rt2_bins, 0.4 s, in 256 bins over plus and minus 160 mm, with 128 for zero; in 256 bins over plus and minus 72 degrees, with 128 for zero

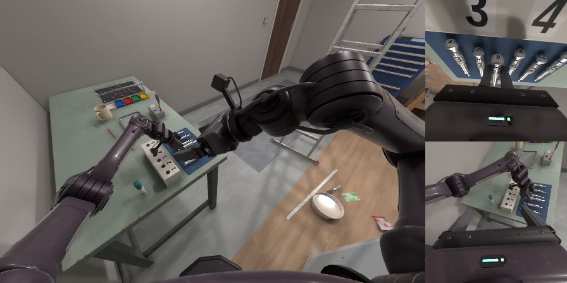R 397 22 369, 33 72 -61, 86 -50 -11, 110. L 682 114 41, 28 -38 -88, 81 58 1, 18. Camera 138 -8 629, 70 -6 -71, -8 -100 0

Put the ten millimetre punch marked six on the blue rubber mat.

0 128 128 128 128 128 128 0 128 127 110 129 129 128 187
